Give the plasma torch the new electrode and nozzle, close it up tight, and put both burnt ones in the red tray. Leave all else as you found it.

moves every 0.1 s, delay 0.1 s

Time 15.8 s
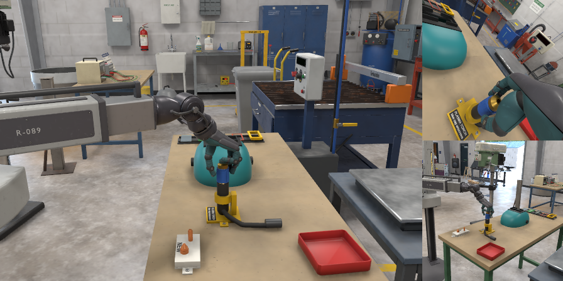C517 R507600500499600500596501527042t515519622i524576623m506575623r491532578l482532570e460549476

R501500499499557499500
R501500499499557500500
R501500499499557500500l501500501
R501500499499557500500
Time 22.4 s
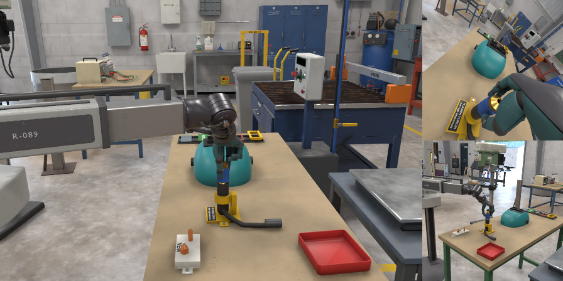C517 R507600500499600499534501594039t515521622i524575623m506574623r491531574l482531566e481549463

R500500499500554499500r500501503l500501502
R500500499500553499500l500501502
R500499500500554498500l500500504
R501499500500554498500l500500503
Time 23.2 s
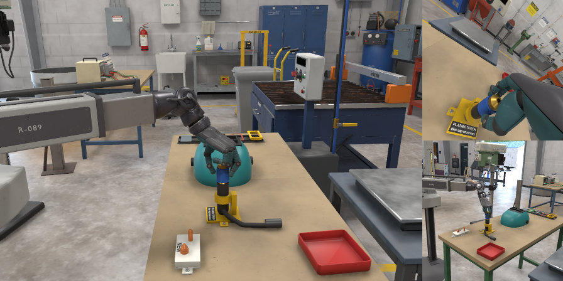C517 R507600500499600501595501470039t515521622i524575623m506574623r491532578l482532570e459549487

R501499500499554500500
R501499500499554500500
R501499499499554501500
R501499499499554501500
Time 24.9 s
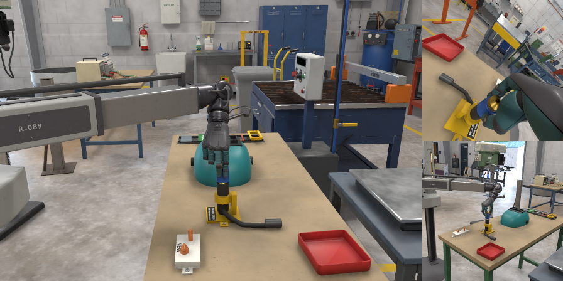C517 R507600500500600500493500400031t515523622i524569624m506569623r491532578l482532570e485549513

R500500499501469500500r500499496l502499496
R500500499501455500500t502519494r500499496l502500496
R500500499500448500500t502518494r500499496l501500496
R501500499500446499500r500499496l501499496
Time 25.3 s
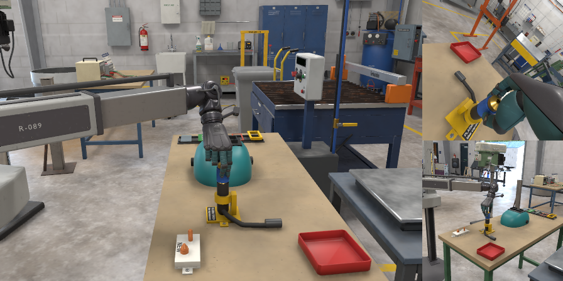C517 R507600500499600500542500409029t515525622i524569623m506568623r492530573l483531564e471549506

R500500499501446499500r500499496l501499496
R500500499501446500500r500499496
R500500500500446500500r500499496
R500500500501446499500r500499496l500501499
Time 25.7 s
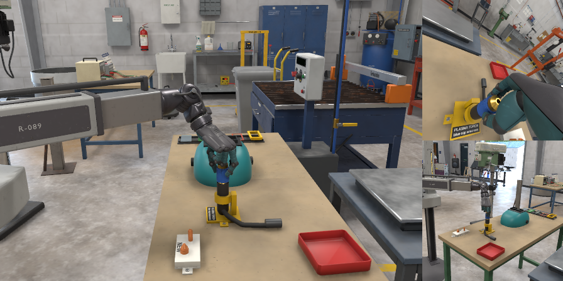C517 R507600500499600500590501456029t515525622i524569623m506568623r492529569l484530560e461549494

R500500499501446500500
R500500499501446500500
R500500499501446500500r500500497l500501499
R500500499502446500500
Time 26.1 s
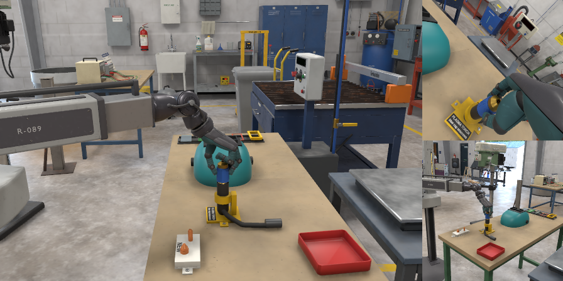C517 R507600500499600499595501530029t515525621i523569623m506569623r492528567l483530558e461549476

R500500499501446500500
R500500499501446500500
R500500499501446501500t503519494r500501498
R501500499501446501500
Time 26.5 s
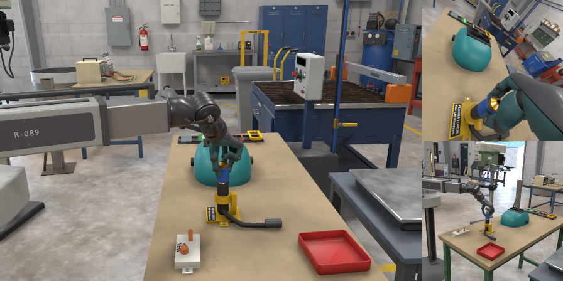C517 R507600500500600499547501588029t515525621i523568623m506568622r492528565l483531557e474549465

R501500499501446501500
R500500498500447501500
R500500498500447500500
R501500499500447500500
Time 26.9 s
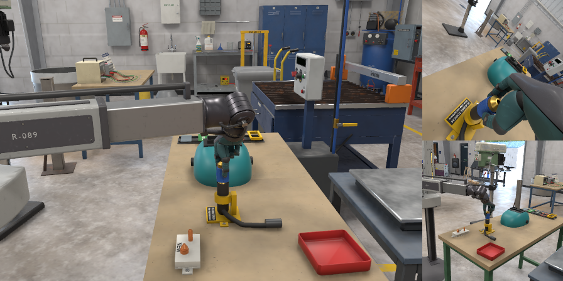C517 R507600500500600500464500593029t515525622i523568623m506568622r492529564l483531556e499549468

R501500498500447501500
R501499498499450501500
R501499499499468501500
hold
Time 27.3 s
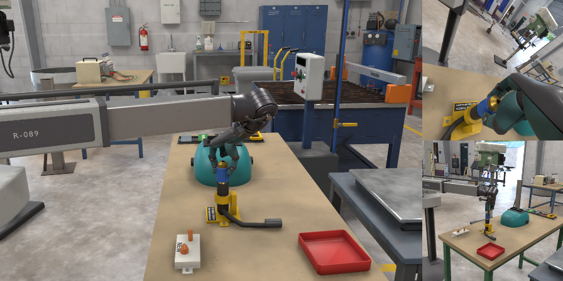C517 R507600500500600501414500552029t516525622i523568623m506568622r492529564l483531556e510549479

hold
R501500498500500500500
hold
hold
Rt501514496i499490498m500494498
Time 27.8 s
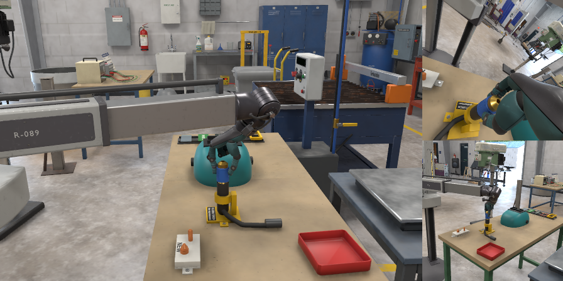C517 R507600500499600501409499542029t516525622i524569623m506568622r492529564l483531556e512549482

Rt500505499i500497500m500498500r500500499
R501500498500501499500t500499500i500501500m500501500r500500499
R500500498500502499500r499500500
R500500499500508500500t500499500i499500500r499500500
R501500499500517500500t500499500i500501500m500501500r500500499
R500500499500531500500t500497500i500503500m500503500r500500499
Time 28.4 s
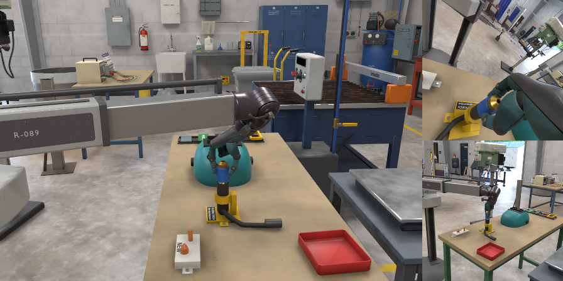C517 R507600500500600500413500549033t516523622i524571624m506570623r492529564l483531556e511549481

R500500498500545500500t500496500i500504500m500504500
R500500498500552500500t500498500r500500501l500500501
R500499499500554500500i500502499r500500503l500499505
R500499499501554499500r499501509l500500509
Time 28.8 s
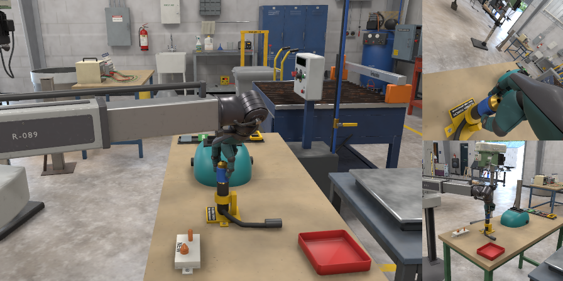C517 R507600500499600499459501591040t516520622i524575624m506574623r492529565l483531557e501549469

R500500499501554499500l500500508
R499500499501553499500t499501500r500501505l500501507
R500499499500553499500i500499500r500501503l500501506
R500499499500554499500r500501503l500502505
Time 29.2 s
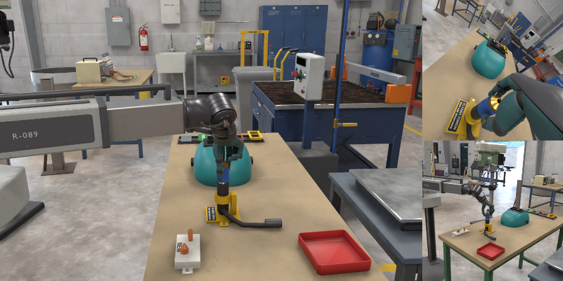C517 R507600500499600500534501594040t515520622i524575623m506574623r492530574l482531566e481549463

R500499500500554499500r500501503l500501502
R500500500500554499500l500501502
R500499500499553499500
R500499500499553499500
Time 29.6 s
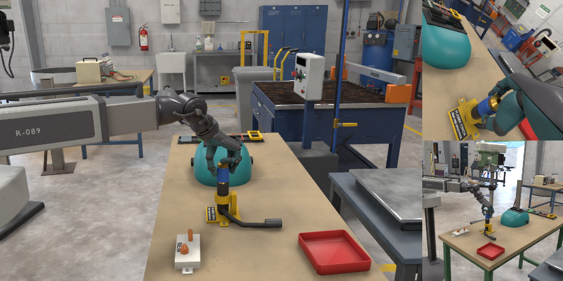C517 R507600500498600500590501544039t515521622i524574623m506574623r492531578l482532570e464549471

R501499499499554498500
R501499499499554498500
R501499499499554499500
R501499499499554500500
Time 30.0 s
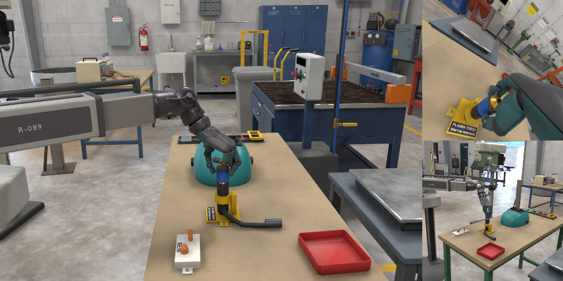C517 R507600500500600501595501470039t515521622i524574623m506574623r492531578l482532570e459549487

R501499500499554500500
R501499500499554500500
R501499499499554501500
R501499499499554501500
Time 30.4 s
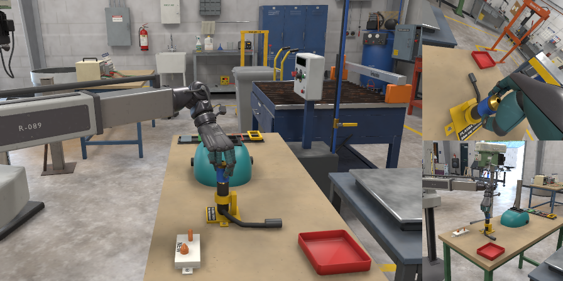C517 R507600500501600501547501412039t515521622i524574623m506574623r492531578l482532570e469549505

R501499499499550501500
R501500499499532501500
R500500499499513502500
hold
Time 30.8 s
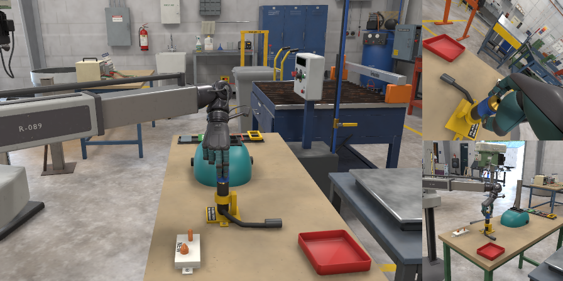C517 R507600500501600500492500400039t515521622i524574623m506574623r492531578l482532570e485549513

hold
Rt500501500m500498500
Rt500504500i500497500m500495500
R501499499501499500500
Rt500504500i500497500m500495500
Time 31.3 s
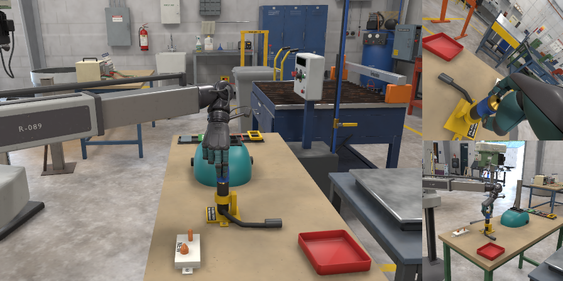C517 R507600500500600500492500400036t515522622i524574623m506572623r492531578l482532570e486549513

R501500499500499500500t500499500i500497500m500498500
R500500499500498500500i500497500m500501500
R500500499500493500500t501500500i500501500m500499500
R501500499500484500500t501508499i500498500m500495499r500500498l501500499
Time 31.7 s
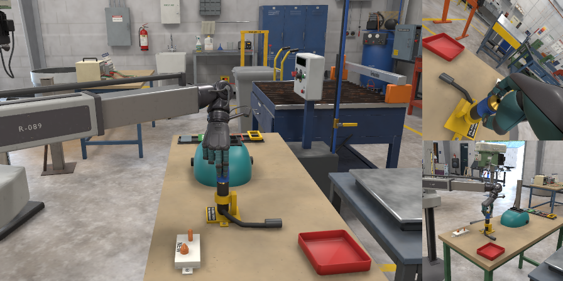C517 R507600500500600500494500400033t515523622i524571623m506570623r492531578l482532570e485549513

R501500499500469500500t501514496i499495499m500492497r500499496l501499496
R500500499500456500500t500509498i499497499m500495498r500499496l502499496
R500500499500448499500t500509498i499496499m500493498r500499496l502499496
R501499499501447499500t500511497i500494499m500492498r500499496l502500496
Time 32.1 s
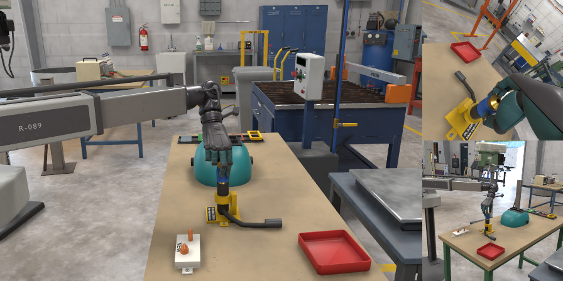C517 R507600500499600500543500410030t516525621i523571623m506569623r492530575l483531566e470549506

R501499499501447500500t500513496m500491497r500499496l501499496
R501500499501447500500t501515496i499493499m500490497r500499496l501499496
R501500499501446499500t501517495i499492499m500489496r500499496l500499496
R501500499501446499500t502518495r500499496
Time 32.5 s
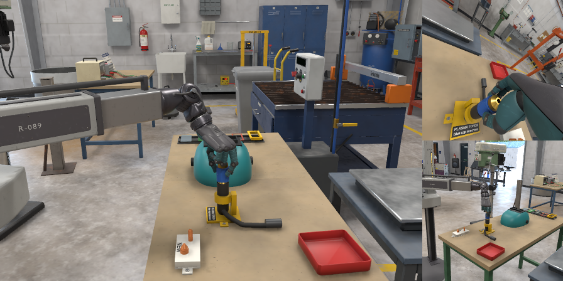C517 R507600500499600500594501465029t515526621i524570622m506569623r492529570l484530561e459549489

R501500499501447500500r500499496l500500498
R501500499501447500500r500500496l500501498
R501500499501447500500
R500500499501446500500
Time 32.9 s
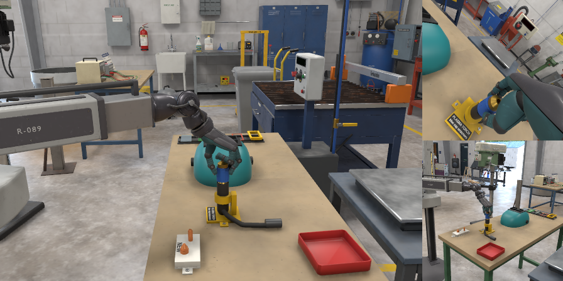C517 R507600500499600500595501531029t515526622i524570623m506569623r492528567l483530558e461549475

R500500500501446500500t502518494r500500497
R501500500501446500500
R501500500501446500500
R500500500501446500500
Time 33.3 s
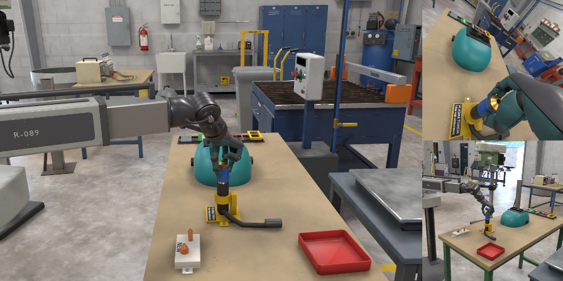C517 R507600500500600499548501588029t515525622i524569623m506569623r492528564l483531557e475549464

R500500499500446501500
R500500499500446501500
R500500499500446501500
R500500499500446501500
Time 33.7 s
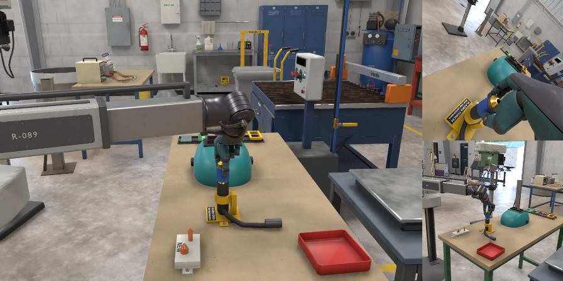C517 R508600500501600500473500596029t516525622i524569623m506568622r492528564l483531557e495549466

R500500499499447501500
R500499499499450501500
R500499499499468501500
R500500499499487501500
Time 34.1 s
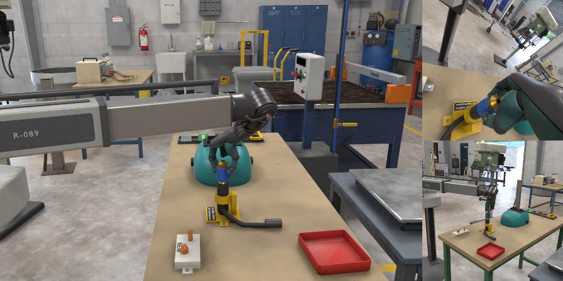C517 R508600500501600501415500552029t516525622i524570623m506568622r492528564l483531557e510549479

hold
hold
Rt500514496i499494499m500493498
Rt500505499i500498500m500498500r500500499
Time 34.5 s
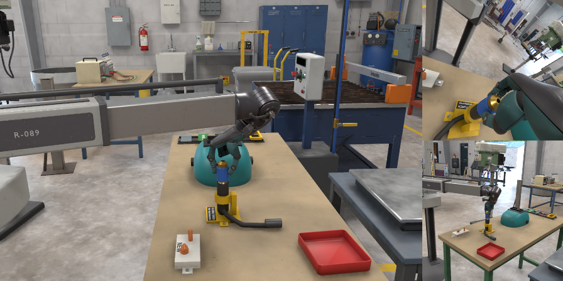C517 R508600500500600500409500542030t516525622i524570623m506569623r492528564l483531557e511549482

R500500498500501500500t500499500i500501500m500501500r500500501
R500500498500502500500r499500500
R500500498500508500500i500501500r500500499
R500500499500516500500t500499500i500501500m500501500r500500499
R500500499500531500500t500497500i500503500m500503500
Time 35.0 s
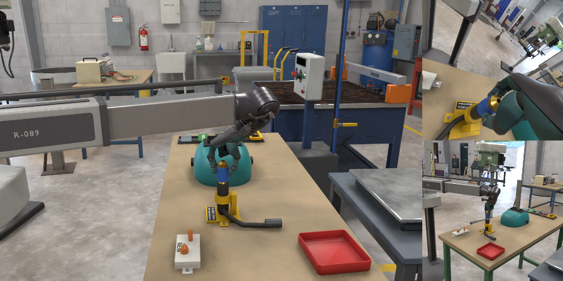C517 R507600500500600500413500549033t516523622i524571623m506570623r492528565l483531557e511549481

R500500499500545500500t501497500i500502500
R500499498500552500500t500498500m500503500r500500502l500500502
R500499499501553500500r499501506
R500499499501554499500t499500500l500500508
